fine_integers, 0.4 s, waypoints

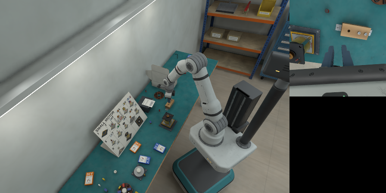R 97 -437 140, 1 1 -100, -74 -67 -1, 18. Base. Camera 652 353 1273, -26 -62 -74, -86 50 -11
9696,-43706,13975,-28595,12705,-5,1770,0,0,0

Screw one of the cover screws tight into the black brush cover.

6933,-46958,12440,-31053,4347,65,1769,85,0,9
